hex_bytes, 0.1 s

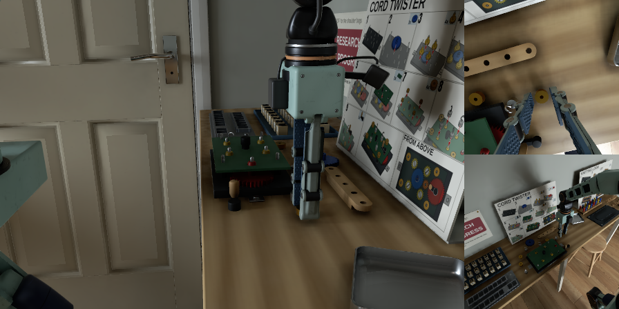R 96 232 530, 0 100 1, 8 1 -100, 33. Base. Camera 261, -1 30 95, 100 2 0

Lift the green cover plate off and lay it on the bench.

8027F174E800800800C94800800800
